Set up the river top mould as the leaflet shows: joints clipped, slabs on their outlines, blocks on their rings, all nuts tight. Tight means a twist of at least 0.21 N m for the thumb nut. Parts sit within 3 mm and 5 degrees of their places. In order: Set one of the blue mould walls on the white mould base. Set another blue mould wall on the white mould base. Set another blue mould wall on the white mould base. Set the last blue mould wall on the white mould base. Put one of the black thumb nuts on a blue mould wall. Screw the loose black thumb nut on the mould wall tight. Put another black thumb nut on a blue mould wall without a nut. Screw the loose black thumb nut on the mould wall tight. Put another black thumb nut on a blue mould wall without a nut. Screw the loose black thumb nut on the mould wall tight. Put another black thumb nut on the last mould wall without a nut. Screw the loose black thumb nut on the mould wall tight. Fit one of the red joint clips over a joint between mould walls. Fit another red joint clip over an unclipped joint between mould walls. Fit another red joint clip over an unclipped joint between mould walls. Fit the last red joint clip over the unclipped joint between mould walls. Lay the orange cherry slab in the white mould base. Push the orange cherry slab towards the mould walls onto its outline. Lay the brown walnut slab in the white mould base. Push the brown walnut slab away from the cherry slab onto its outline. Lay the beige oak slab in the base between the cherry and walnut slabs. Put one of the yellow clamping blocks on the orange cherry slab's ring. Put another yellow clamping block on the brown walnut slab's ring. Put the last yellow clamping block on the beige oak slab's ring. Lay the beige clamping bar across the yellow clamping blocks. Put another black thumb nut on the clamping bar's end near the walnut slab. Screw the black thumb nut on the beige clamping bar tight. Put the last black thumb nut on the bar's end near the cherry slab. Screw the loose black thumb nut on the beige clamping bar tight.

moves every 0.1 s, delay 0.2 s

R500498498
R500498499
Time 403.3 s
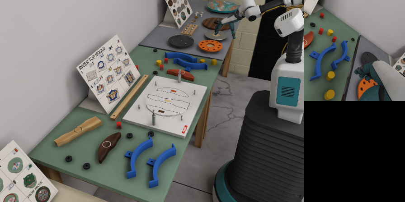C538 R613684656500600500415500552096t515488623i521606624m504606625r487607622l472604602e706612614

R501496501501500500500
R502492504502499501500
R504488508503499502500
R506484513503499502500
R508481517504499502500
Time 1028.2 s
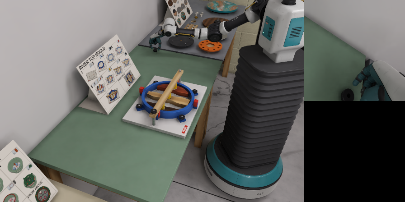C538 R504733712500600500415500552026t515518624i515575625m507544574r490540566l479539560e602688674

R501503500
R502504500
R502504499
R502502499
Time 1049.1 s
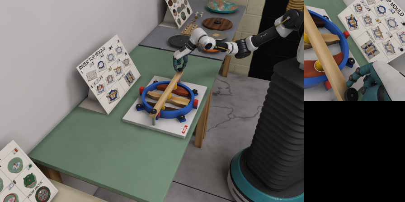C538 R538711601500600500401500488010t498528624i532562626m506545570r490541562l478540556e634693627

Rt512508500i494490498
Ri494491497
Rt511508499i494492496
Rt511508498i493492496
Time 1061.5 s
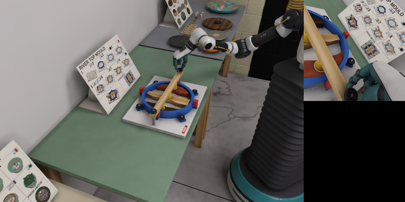C538 R538711601500600500401500488009t504528624i524561626m506545570r490541562l478540556e634693627

Rt512513496
R502498499
Rt504500499i498502499
Rt502497500i499504500
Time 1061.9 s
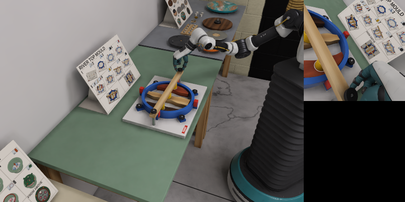C538 R538711602500600500401500488014t512525625i516564626m506545570r490541562l478540556e634693627

Rt500497500i501504500
Rt494499500i506501500
Rt488503500i512497500
Rt485507500i514493500
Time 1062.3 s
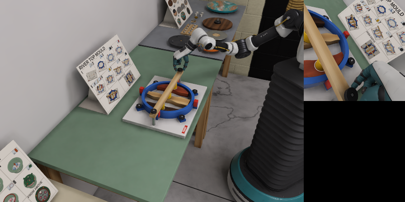C538 R539711601500600500401500488019t514522624i516568626m506545570r490541562l478540556e634693627

Rt489508500i510492500
Rt498509500i503491499
Rt506511499i496489497
Rt510513498i493488496
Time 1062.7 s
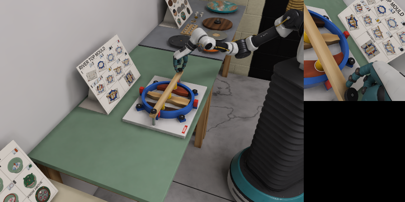C538 R538711601500600500401500488007t498530624i531559626m506545570r490541562l478540556e634693627

Rt511509499i493490497
Rt511507500i493491497
Rt512508499
Rt512509498i493491496
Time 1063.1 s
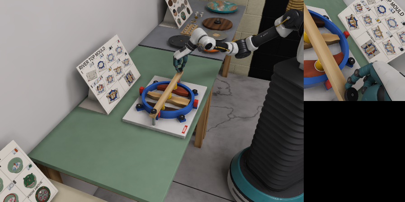C538 R539711601500600500401500488005t501531624i529558626m506545570r490541562l478540556e634693627

Rt512510497i493491495
Rt512511497i493490496
Rt511512497i494489496
Rt511513496i496488496
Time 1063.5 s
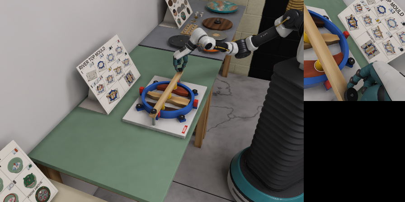C538 R538711601500600500401500488011t507528625i523562626m506545570r490541562l478540556e634693627

Ri498488496
Rt503500499i498501499
Rt501497500i499504500
Rt500496500i499504500
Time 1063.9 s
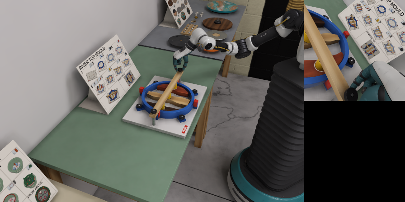C538 R538711602500600500401500488013t515526624i516564626m506545570r490541562l478540556e634693627

R501498499t496497500i503502500
Rt490501500i510499500
Rt485505500i514495500
Rt486508500i513493500
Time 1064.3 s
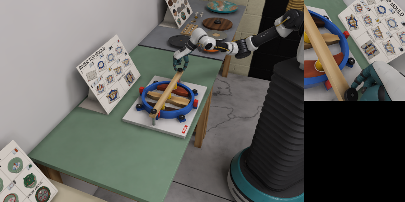C538 R538711601500600500401500488019t512522624i517568625m506545570r490541562l478540556e634693627

Rt494509499i506492499
Rt503511499i498490498
Rt509513499i493488497
Rt512508500
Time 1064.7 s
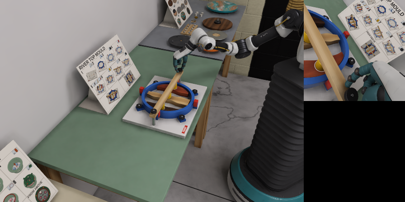C538 R538711601500600500401500488006t498531624i532560625m506545570r490541562l478540556e634693627

Ri494491497
Rt511507499i494492497
Rt511508498i494491496
Rt512509498i494491496
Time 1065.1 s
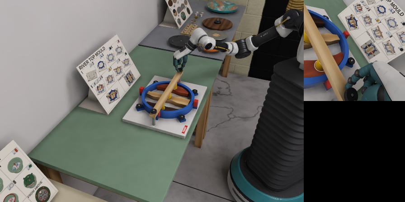C538 R538711601500600500401500488006t502531625i528559626m506545570r490541562l478540556e634693627

Rt512510497i493491496
Rt512511497
Rt512512496i495489496
Ri496488496
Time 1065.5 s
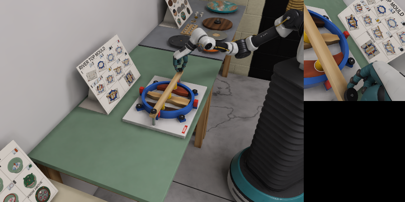C538 R538711601500600500401500488011t507527625i522562626m506545570r490541562l478540556e634693627

Rt505500499i496501499
Rt503498500i498503500
Rt502496500i500505500
Rt499497500i502504500
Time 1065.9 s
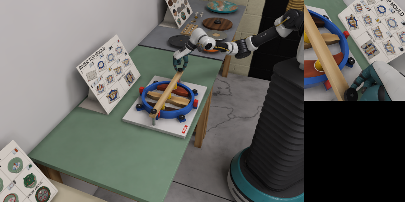C538 R538711601500600500401500488015t514524624i515565625m506545570r490541562l478540556e634693627

Rt492499500i507501500
Rt486504500i512497500
Rt485508500i514493500
Rt490509500i509492500
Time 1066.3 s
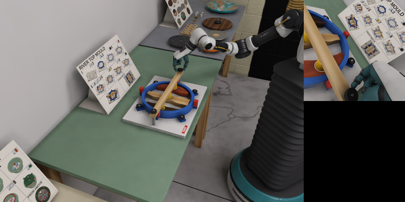C538 R538711601500600500401500488018t507523624i523567626m506545570r490541562l478540556e634693627

Rt500510500i502491499
Rt508512499i495488497
Rt511512498i493487496
Rt511507499i494491497
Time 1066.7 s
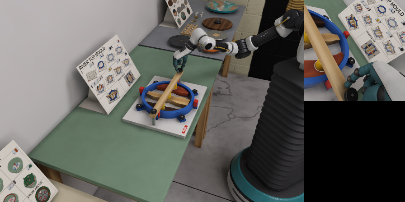C538 R538711601500600500401500488004t499532625i531558625m506545570r490541562l478540556e634693627

Rt511507499i494492497
Rt511507499i493492496
Rt512508498i493492496
Rt512509498i493491496
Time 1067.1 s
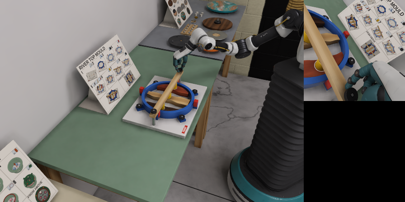C538 R538711601500600500401500488005t502531624i528558625m506545570r490541562l478540556e634693627

Rt513510497i494491496
Rt512512497i494490496
Rt512513496
Ri497488496
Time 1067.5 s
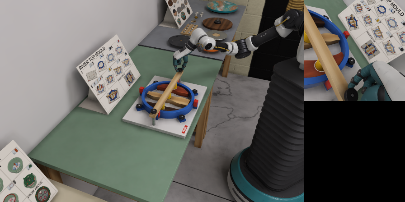C538 R538711601500600500401500488012t508527624i521562626m506545570r490541562l478540556e634693627

Rt504500499i498502500
Rt502497500i499504500
Rt500497500i500505500
Rt495498500i505502500
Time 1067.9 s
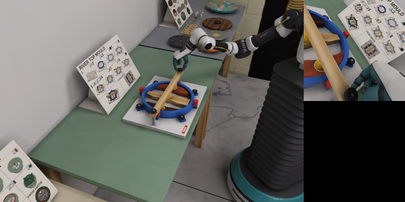C538 R538711601500600500401500488015t514524624i515565625m506545570r490541562l478540556e634693627

Rt489502500i511499500
Rt485506500i514494500
Rt487508500i512493500
Rt495509499i504491499
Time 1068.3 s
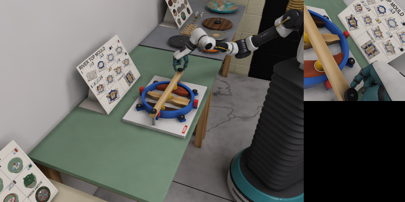C538 R538711601500600500401500488017t507523624i523567626m506545570r490541562l478540556e634693627

Rt505511499i497489498
Rt510513499i493487497
Rt512508500i494490497
Ri494491497
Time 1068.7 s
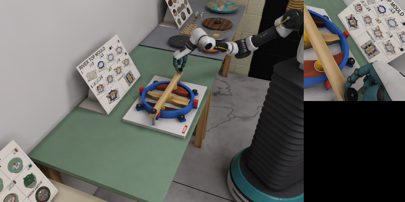C538 R538711601500600500401500488004t499532624i530558625m506545570r490541562l478540556e634693627

Rt512508499i494491496
Rt512508498i493491496
Rt513509498i493491496
Rt514510497i493491496
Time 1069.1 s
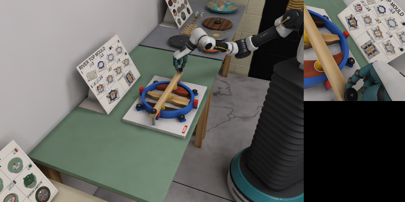C538 R538711601500600500401500488007t502530624i527559626m506545570r490541562l478540556e634693627

Rt513511497i493490496
Rt513512496
Rt511514496i497488496
Rt505501499i497500499
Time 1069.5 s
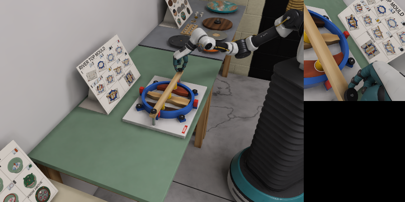C538 R538711601500600500401500488013t509526625i519563626m506545570r490541562l478540556e634693627

Rt503498500i498503500
Rt502497500i499504500
Rt499498500i503503500
Rt491501500i509500500
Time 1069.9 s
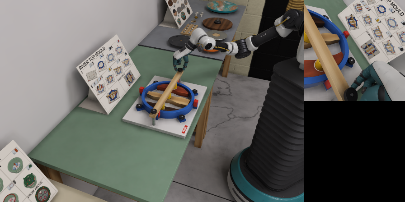C538 R538711601500600500401500488018t514523624i515567626m506545570r490541562l478540556e634693627

Rt486505500i514496500
Rt485508500i513493500
Rt492508499i507492499
Rt501510499i499490498
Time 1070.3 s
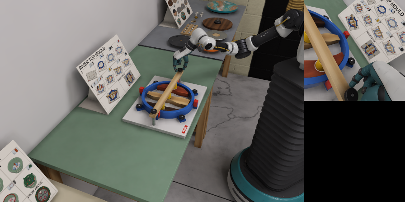C538 R538711601500600500401500488015t503525624i527566626m506545570r490541562l478540556e634693627

Rt508512499i494488497
Rt510512499i493488497
Rt511508500i494490497
Rt511508499i494491496
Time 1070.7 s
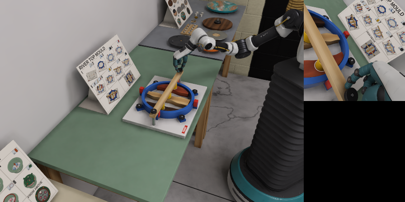C538 R538711601500600500401500488005t500532624i530558625m506545570r490541562l478540556e634693627

Rt512508499i494491496
Rt512509498i493491496
Rt513510497i493491496
Rt513511497i493490496
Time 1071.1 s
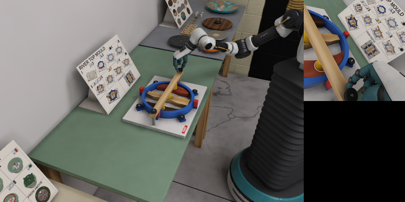C538 R538711601500600500401500488009t503529624i526560626m506545570r490541562l478540556e634693627

Rt513512497i494489496
Rt512513497
Rt510514496
Rt503499499i498501499
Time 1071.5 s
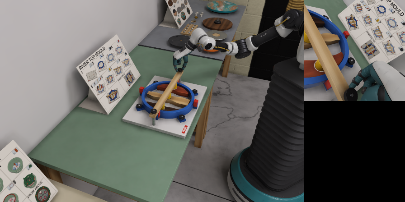C538 R538711602500600500401500488014t510526625i517564626m506545570r490541562l478540556e634693627

Rt501496499i499504499
Rt499496500i501504500
Rt494499500i506502500
Rt488503500i512498500
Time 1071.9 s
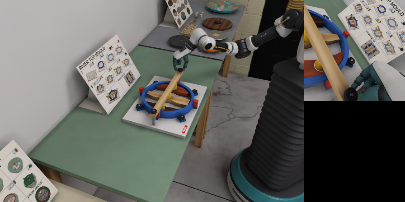C538 R538711601500600500401500488018t514523624i515567625m506545570r490541562l478540556e634693627

Rt485507500i514493500
Rt489509500i511492500
Rt497509500i503491499
Rt506512499i496489497
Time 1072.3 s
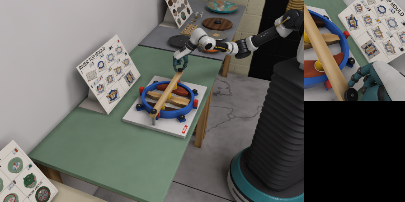C538 R538711601500600500401500488013t501526624i529564626m506545570r490541562l478540556e634693627

Rt510512499i492487497
Rt511508499i493491497
Rt511507499
Rt511508499i494491496
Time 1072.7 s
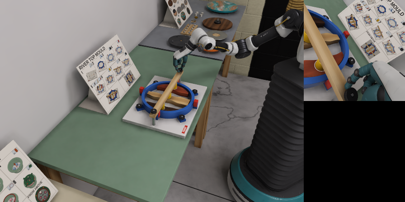C538 R538711601500600500401500488004t501532624i529558626m506545570r490541562l478540556e634693627

Rt511509498i494491496
Rt512510497i494491496
Rt512510497i493491496
Rt512511497i494490496
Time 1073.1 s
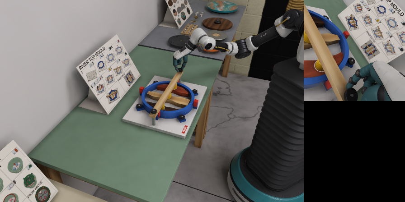C538 R538711601500600500401500488009t505528624i525561626m506545570r490541562l478540556e634693627

Rt511513496i495489496
Rt509514496
Rt503500500i497501500
Rt502497500i499504500
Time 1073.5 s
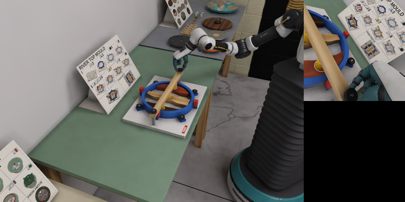C538 R538711602500600500401500488013t513526624i517563625m506545570r490541562l478540556e634693627

Rt501496500i500505500
Rt497498499i504503499
Rt490501500i510500500
R501499500t485505500i514495500
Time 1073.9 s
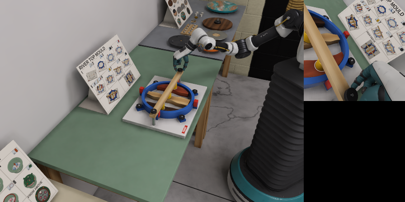C538 R538711601500600500401500488019t514522624i517568625m506545570r490541562l478540556e634693627

Rt486508500i513493500
Rt493509499i505492499
Rt503511499i498490498
Rt509512499i493487497
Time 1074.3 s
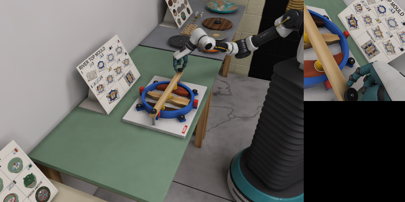C538 R538711601500600500401500488011t499528624i532562625m506545570r490541562l478540556e634693627

Rt512508500i494490498
Ri494491498
Rt511507499i494492497
Rt511508498i493492496
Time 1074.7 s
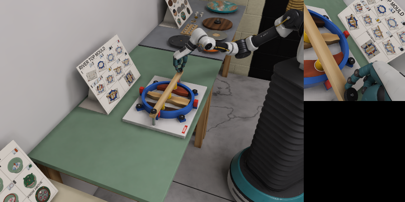C538 R538711602500600500401500488003t501532624i529557625m506545570r490541562l478540556e634693627

Rt512508498i493491496
Rt512509497i493491495
Rt513511497i494490496
Rt512512497i495489496
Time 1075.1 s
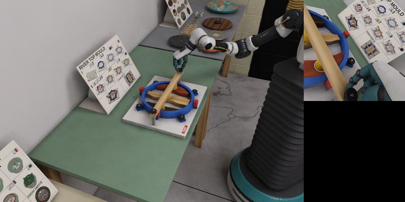C538 R538711601500600500401500488010t506528624i523561626m506545570r490541562l478540556e634693627

Rt511513496i496489496
Rt505500500i496501500
Rt503498500i498503500
Rt501496500i499505500
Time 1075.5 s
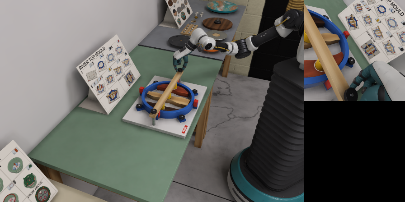C538 R538711602500600500401500488013t513526624i516563625m506545570r490541562l478540556e634693627

Rt499497499i502503499
Rt493499500i508501500
Rt487504500i513497500
Rt485508500i514493500
